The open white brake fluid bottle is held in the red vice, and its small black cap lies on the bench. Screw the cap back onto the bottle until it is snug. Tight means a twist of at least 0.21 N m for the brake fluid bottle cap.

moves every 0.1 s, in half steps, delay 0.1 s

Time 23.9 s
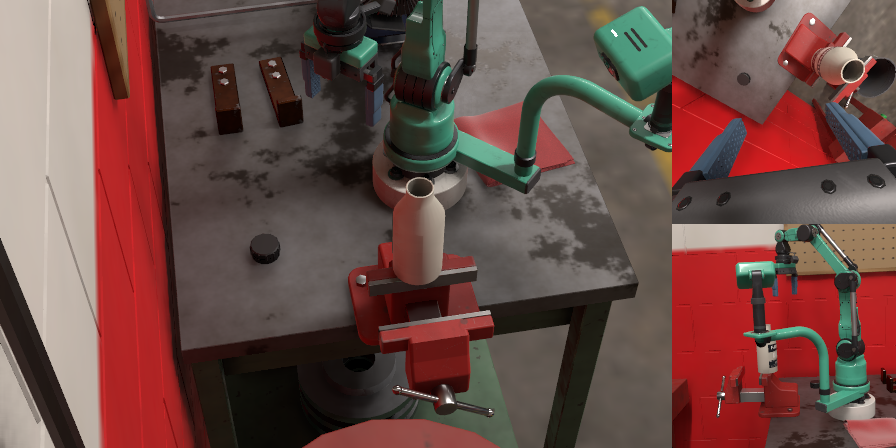C549 R493726489500600500581500441076

hold
R492506504500494500500
R481516512500486500500
R467532522500474500500
R454548528500462500500
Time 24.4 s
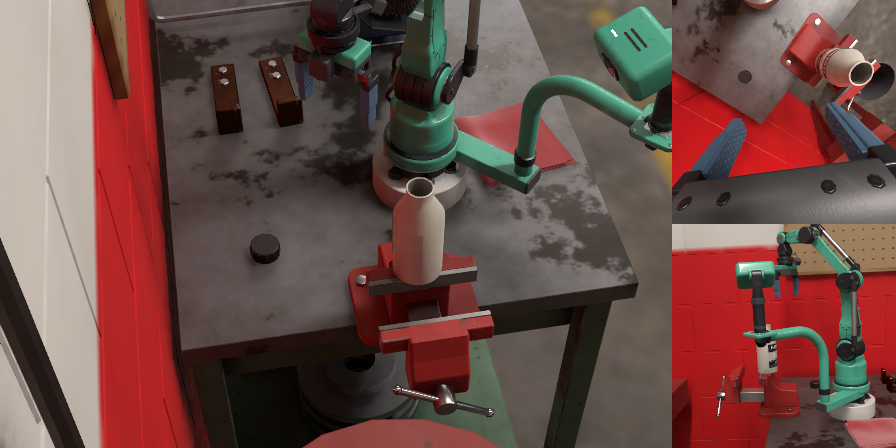C549 R490729492500600500586500449076

R446566534500450500500
R441580536500444500500
R441592536500438500500
R446600534502436501500
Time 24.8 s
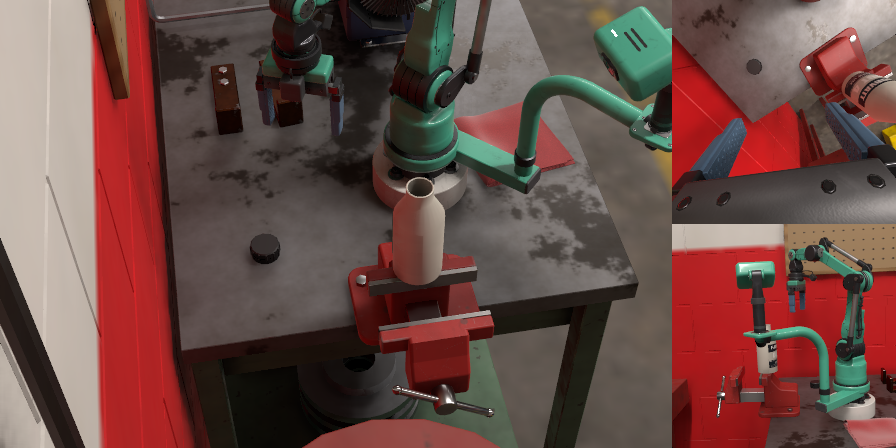C549 R478745499501600500599499486076

R453604530501436503500
R457606527499436502500
R462608523500436500500
R467610520500438500500
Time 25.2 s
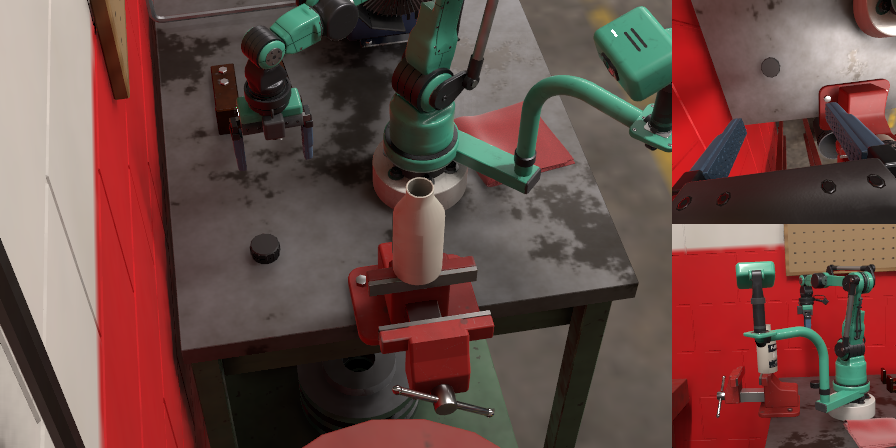C549 R469765504500600500596500526076

R473614516500438500500
R478616514500436500500
R484608509501440503500
R489596507501448503500
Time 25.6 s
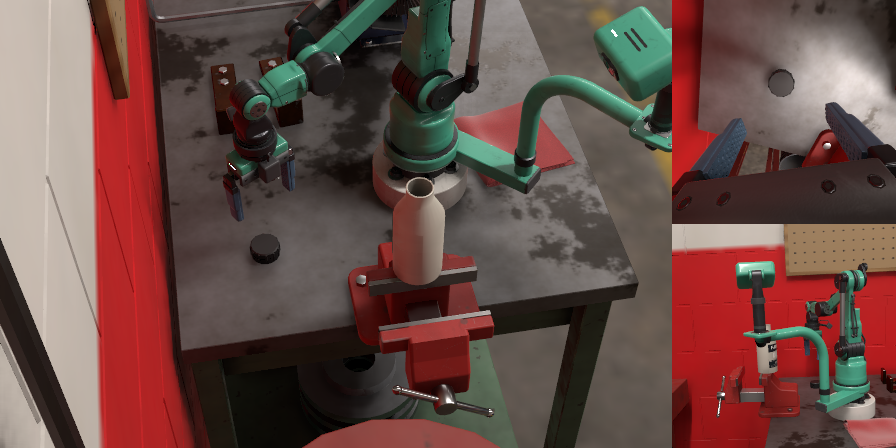C549 R464789508501600500575500566076

R494576504500458500500
R499556504500470500500
R500532500500482500500
R500514500
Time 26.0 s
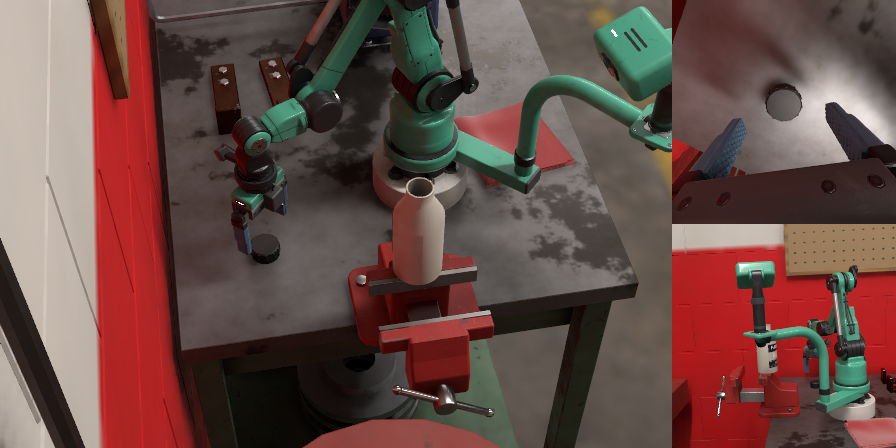C549 R463804509500600500554500584076

hold
hold
R500500500
R500512500
R500524500
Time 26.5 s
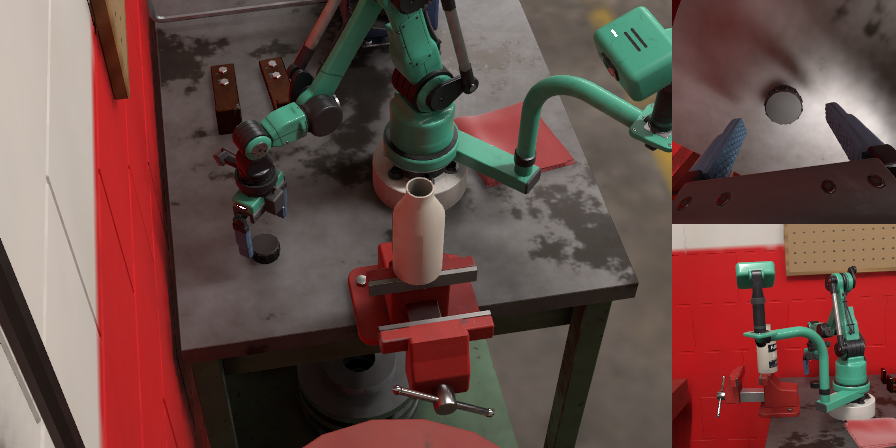C549 R463806509500600500552500585076

R498532499
R497536501
R499530502
R500518500
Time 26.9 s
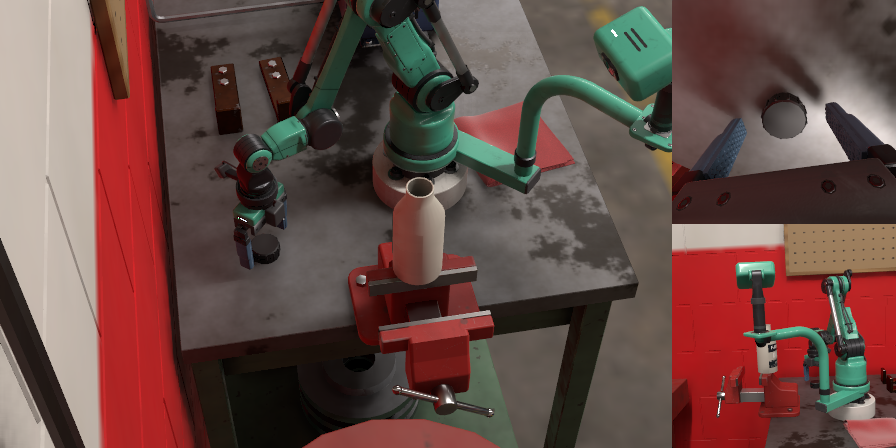C549 R463812509500600500553500585076

R500510500
hold
hold
R500500500500500500460
R500500500500500500460
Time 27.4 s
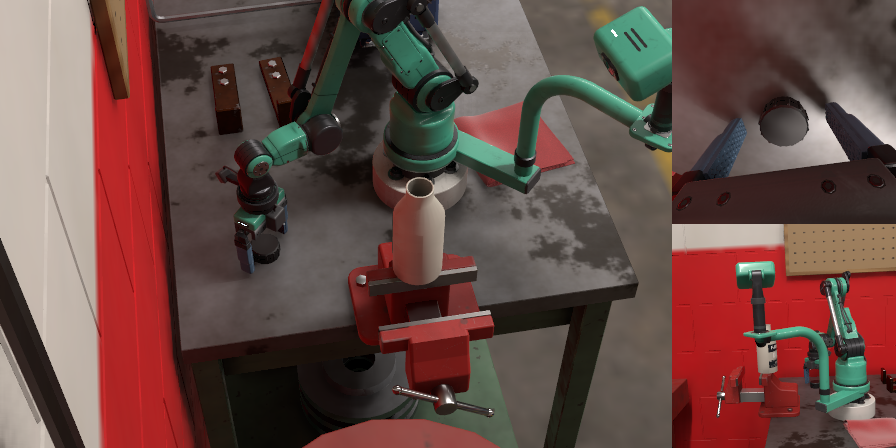C549 R463814509500600500553500585076

R500500500500500500460
R500500500500500500460
R500500500500500500460
R501500498500500500490
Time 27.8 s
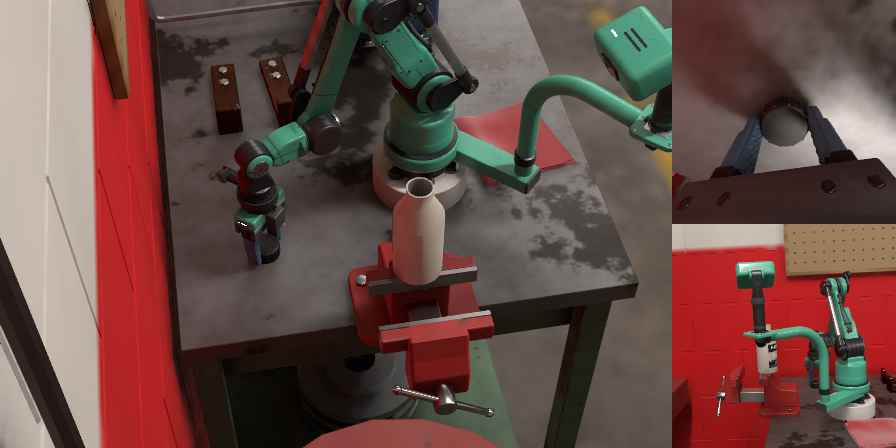C549 R463814509500600500553500585041

R501500498500500500490
R500500500500500500490
hold
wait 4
R502480501500498500500
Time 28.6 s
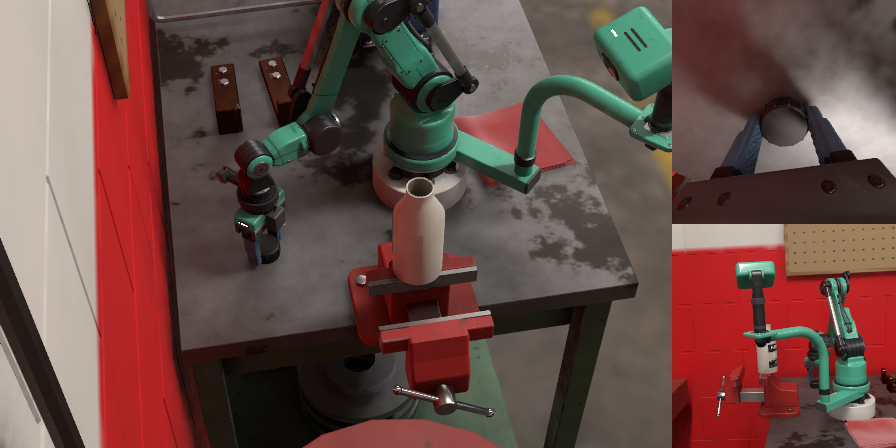C549 R463814509500600500553500585041

R502460501500492500500
R504436499500478500500
R509416499500464500500
R519396500500454500500
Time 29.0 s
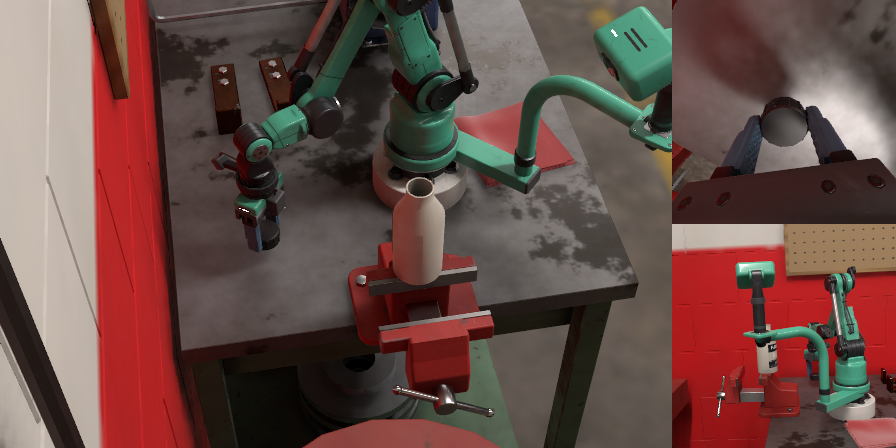C549 R464801509500600500539500592041

R530386500500448500500
R540380499500442500500
R550384496500442500500
R560388493500442500500
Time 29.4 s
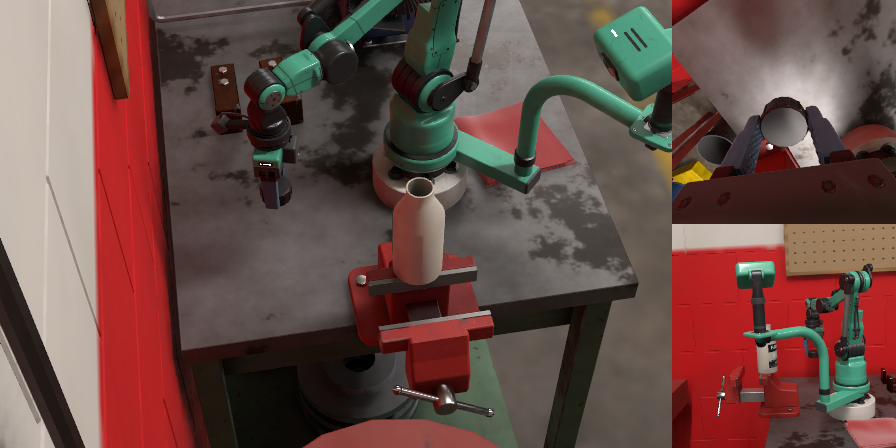C549 R470780508500600500506500600041

R568394492500442500500
R576402489501442498500
R584408483501442498500
R592416473499444497500
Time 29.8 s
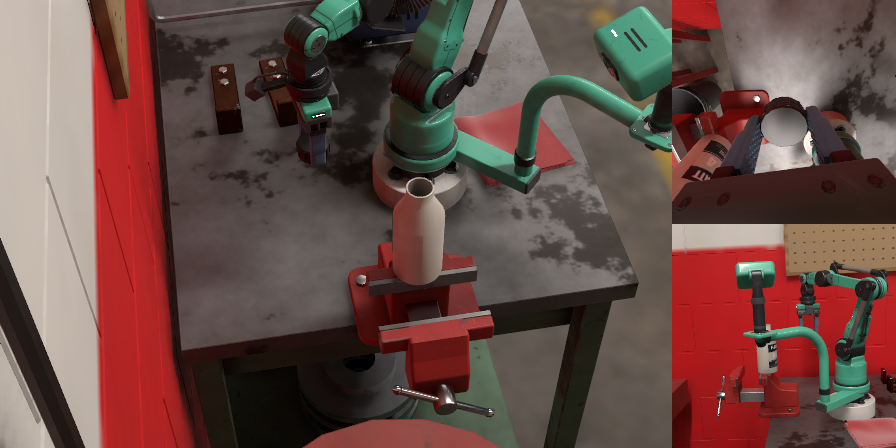C549 R487756506499600500461499592041

R597424464498442499500
R599438454500442500500
R598454444501444498500
R588470436501450498500
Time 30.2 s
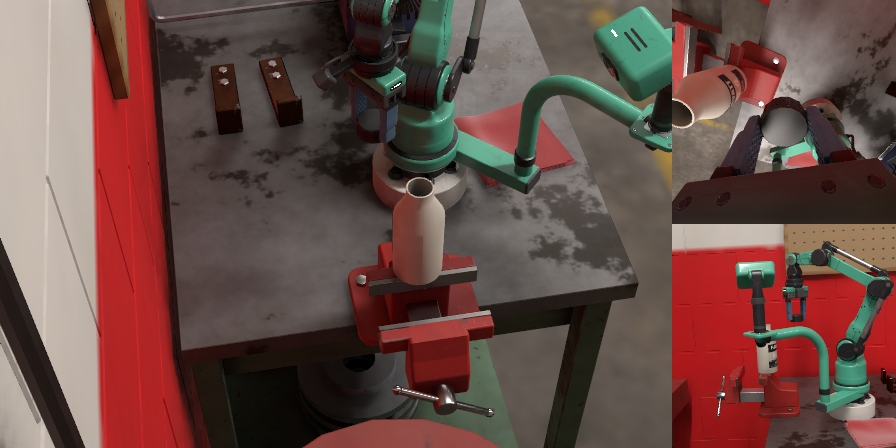C549 R507742497499600500427499568041

R575484433499456497500
R552494444499466497500
R532500456498476499500
R518502474500486500500
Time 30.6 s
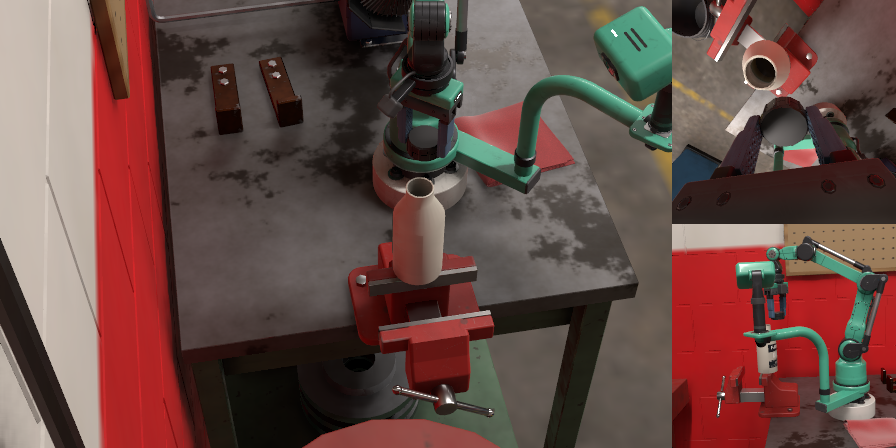C549 R518740486500600500413500549041

R506502489
hold
hold
R493500489
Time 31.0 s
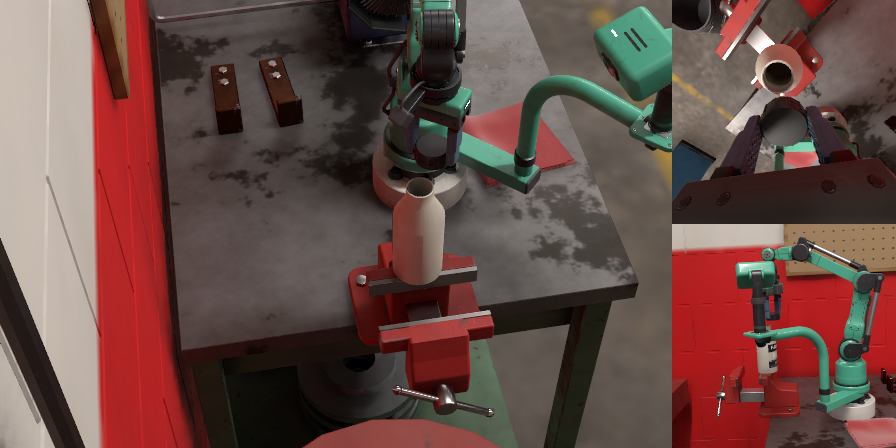C549 R520741484500600500411500545041

R489502477
R485506471
R487508472
R489510477
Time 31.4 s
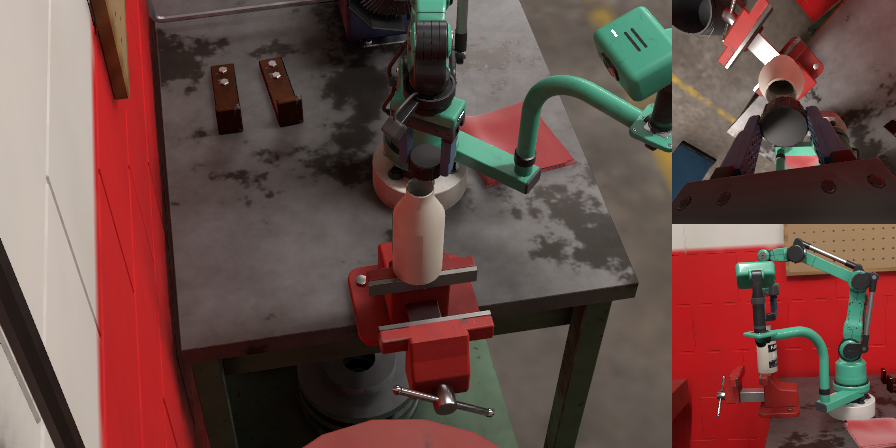C549 R517741479500600500411500545041

R491514484
R494514492
R499510496
R501506498
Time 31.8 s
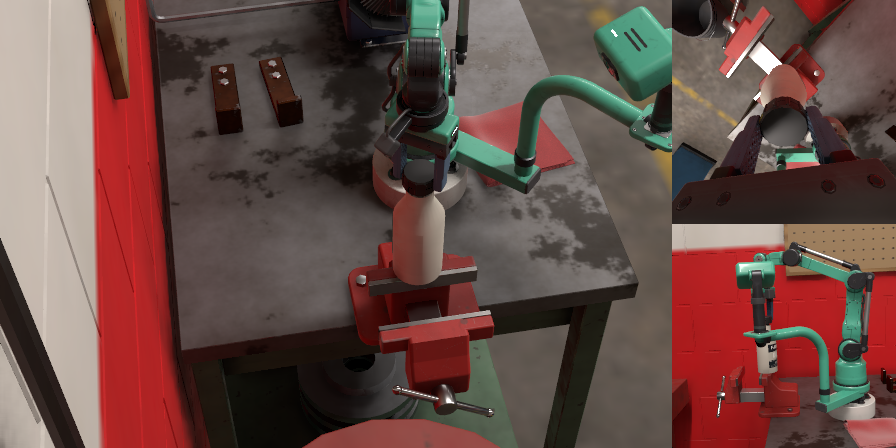C549 R516744476500600500411500545041

hold
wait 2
R500502500
R499504502
R499508502
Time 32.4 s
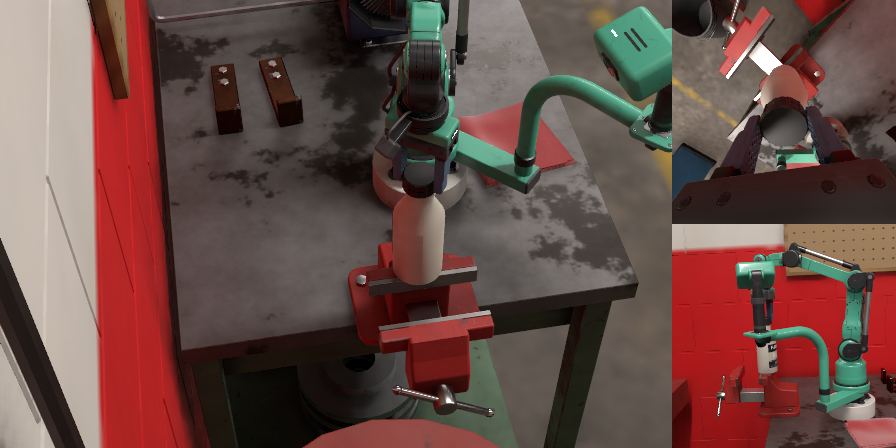C549 R516745476500600500411500545041

R500510500
R500512500
R500512500
hold
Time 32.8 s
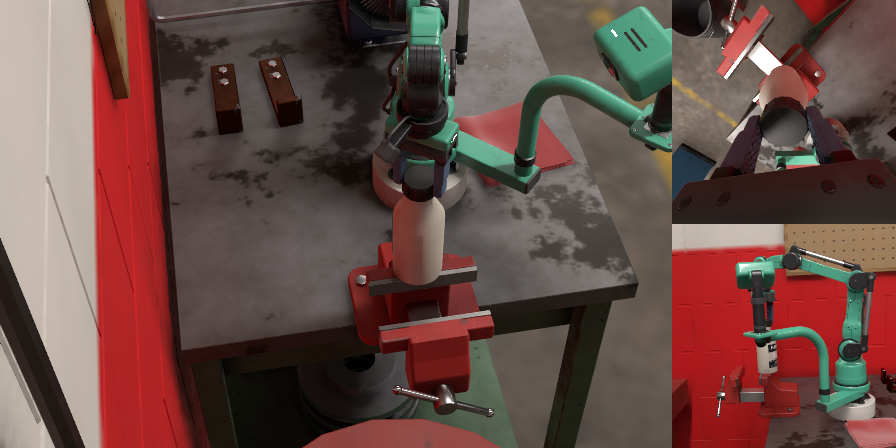C549 R516747476500600500411500545041

hold
R500508500500512500500
R501510498500528500500
R501512498500552500500
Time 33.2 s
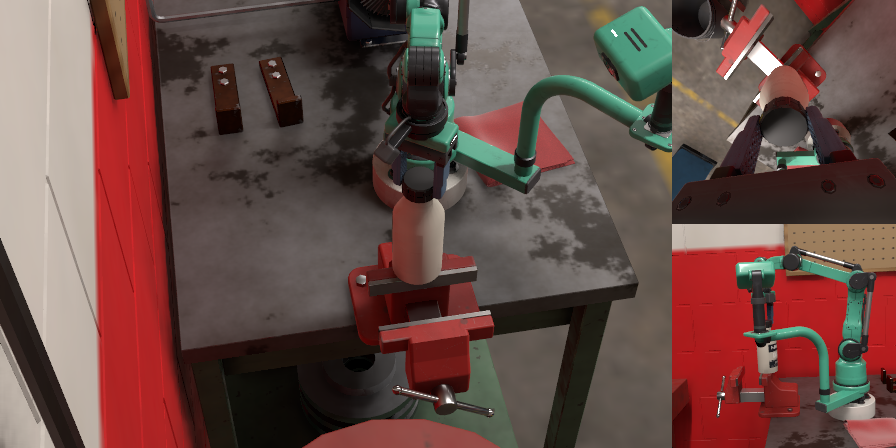C549 R516747477500600500414500551041

R500512500500574500500
R500514500500596500500
R500514500500608500500
R500514500500614500500
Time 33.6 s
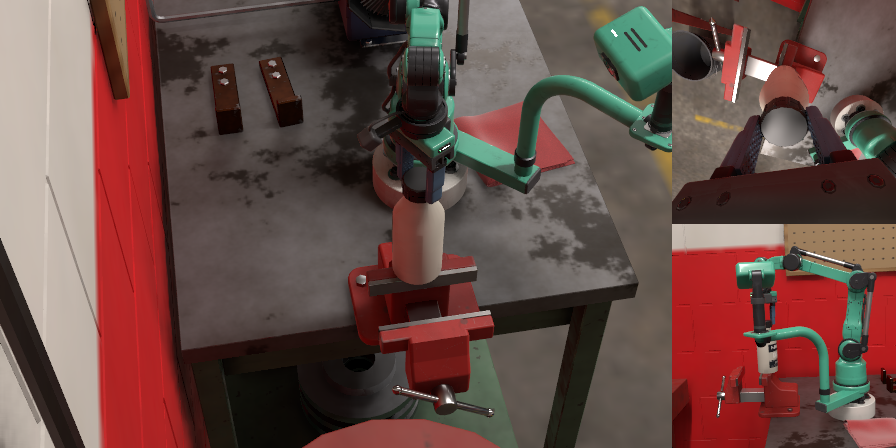C549 R516747477500600500446500584041

R500514500500616500500
R501514498500616500500
R501514498500618500500
R500516500500616500500
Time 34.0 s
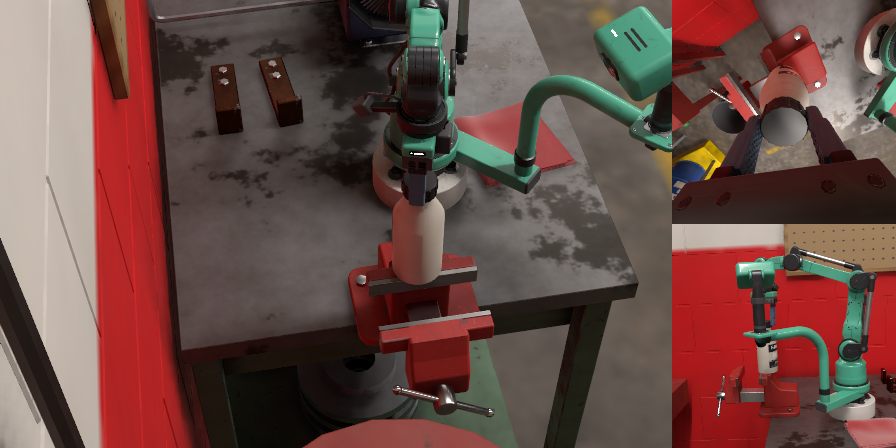C549 R516747477500600500535500594041

R500516500500616500500
R501516498500616500500
R501516498500616500500
R501516498500618500500
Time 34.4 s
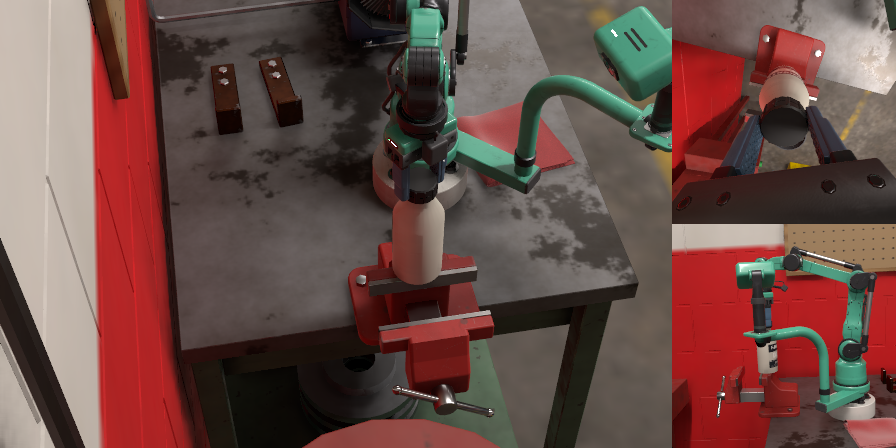C549 R516747477500600500589500546041

R501516498500618500500
R501516498500616500500
R501516498500616500500
R501518498500618500500
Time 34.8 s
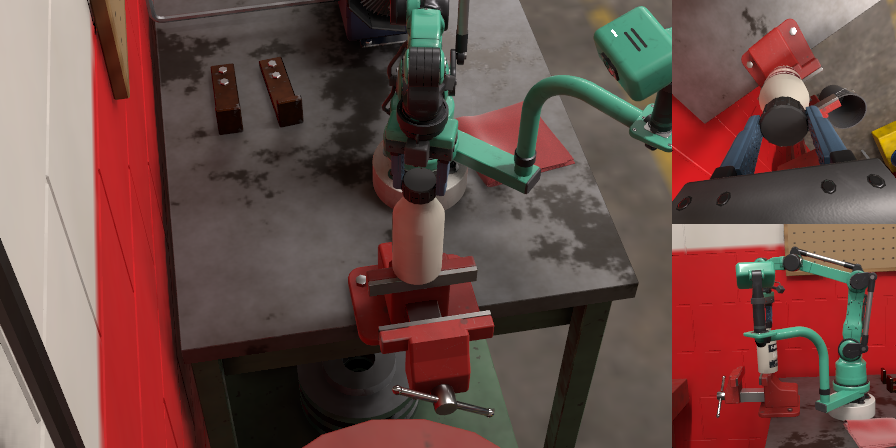C549 R516747477500600500590500455041

R501518498500616500500
R501518498500618500500
R501518498500616500500
R501518498500618500500
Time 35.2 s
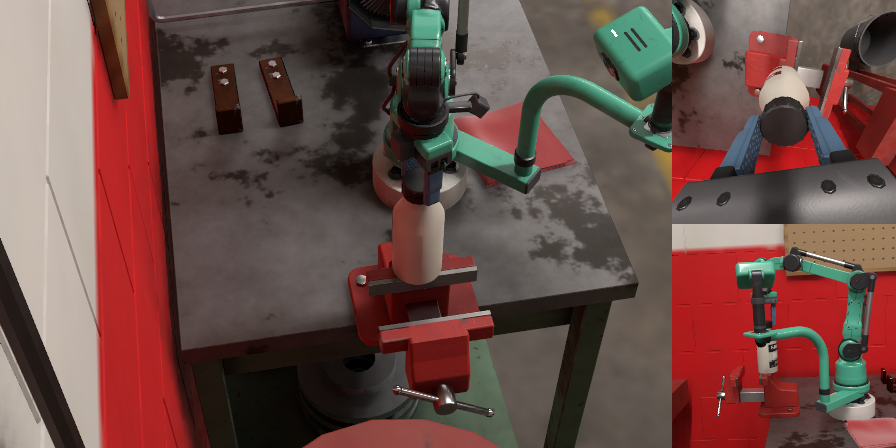C549 R516748477500600500528500404041

R501518498500612500500
R501518498500586500500
R501518498500556500500
R501516498500534500500
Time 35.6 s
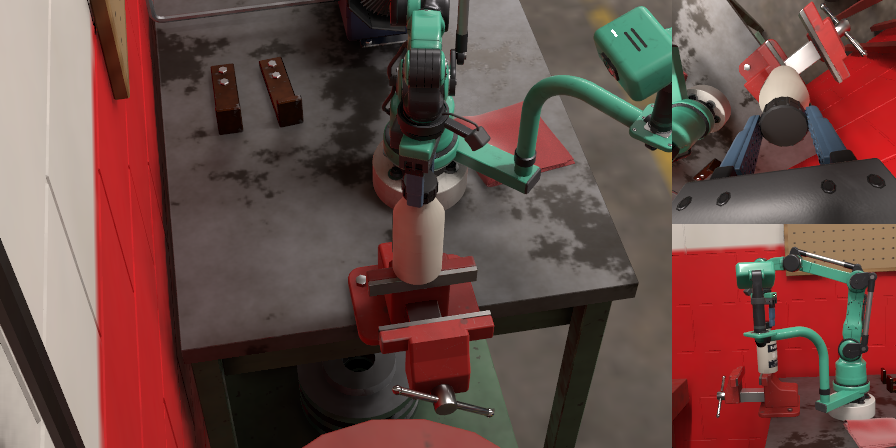C549 R516748477500600500461500408041

R501516498500520500500
hold
hold
R498508499
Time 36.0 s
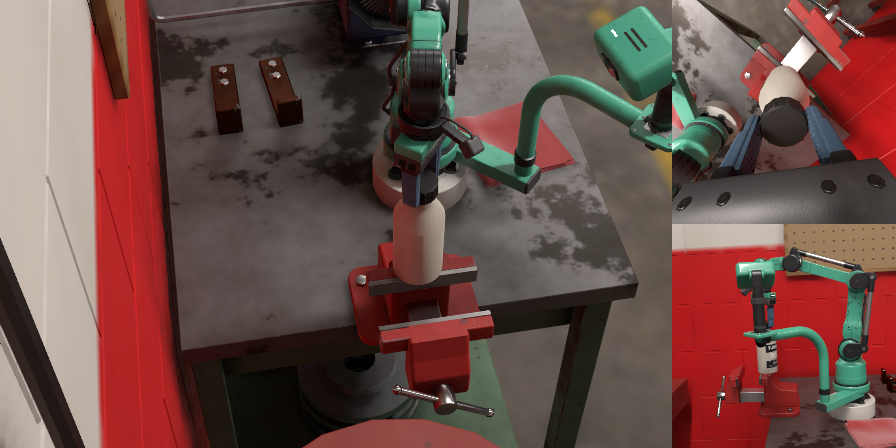C549 R516748476500600500450500413041

R500502500500502500520
R499500502
hold
hold
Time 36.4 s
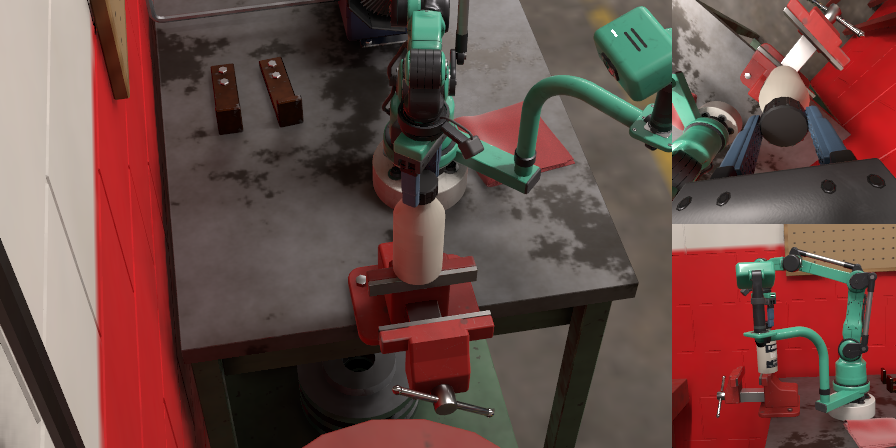C549 R516748477500600500450500414044

hold
hold
R500498500500500500515
R501486498
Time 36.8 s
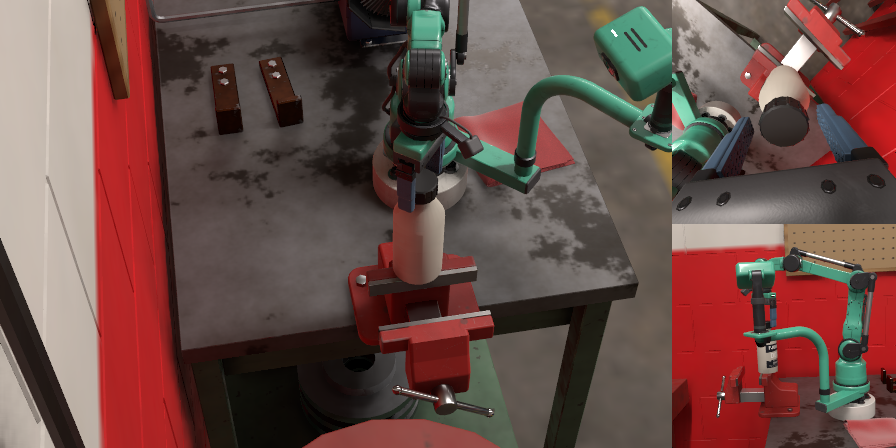C549 R516748477500600500450500414071

R500474500
R499464508
R500458517
R503454533
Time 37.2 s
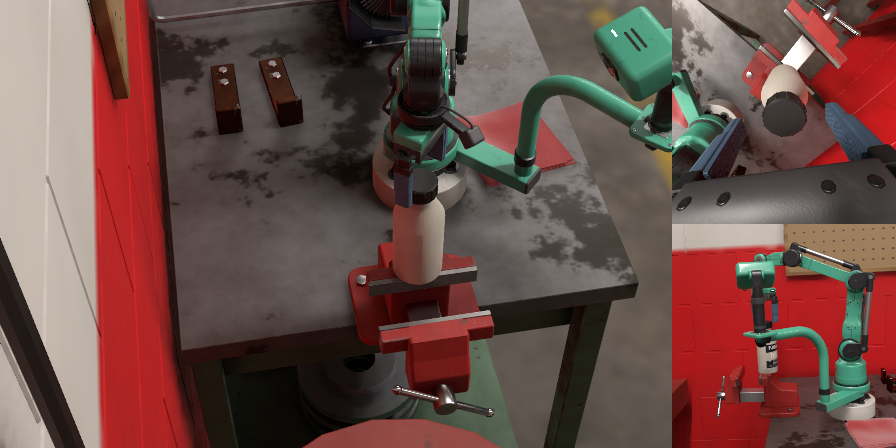C549 R516743477500600500450500414076

R505456546
R503462556
R503472556
R503482546
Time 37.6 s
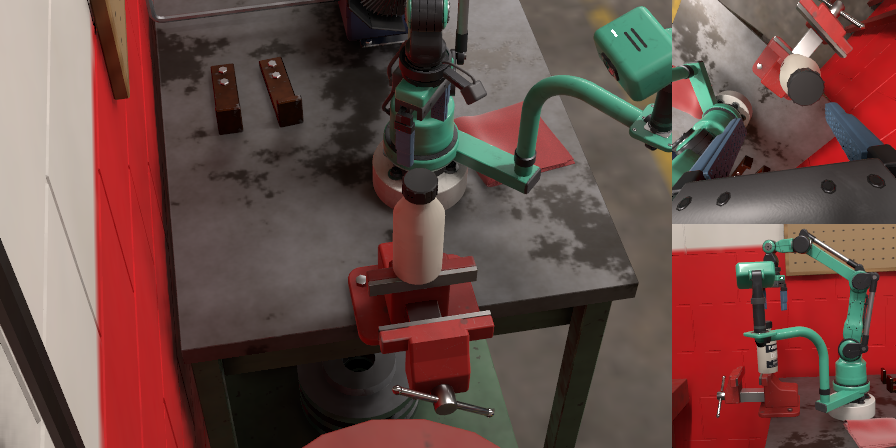C549 R517734486500600500450500414076

R502492530
R501498515
hold
hold
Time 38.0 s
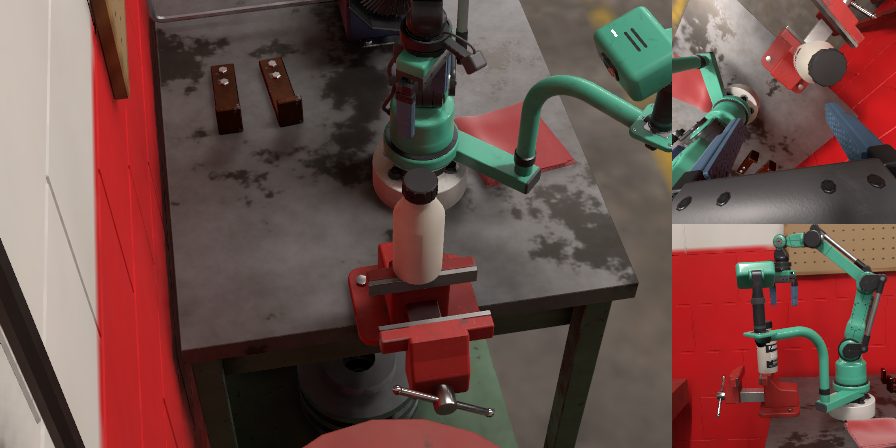C549 R517732493500600500450500414076

hold
hold
hold
hold
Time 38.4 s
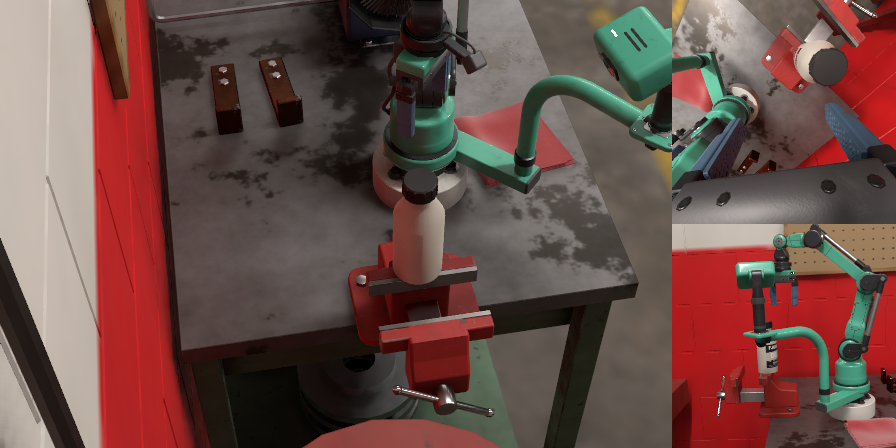C549 R517732493500600500450500414076

hold
hold
hold
hold
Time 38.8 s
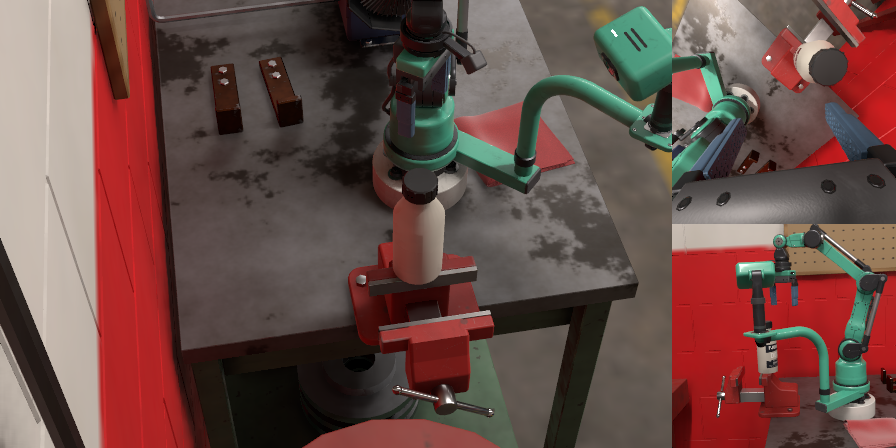C549 R517732493500600500450500414076

done
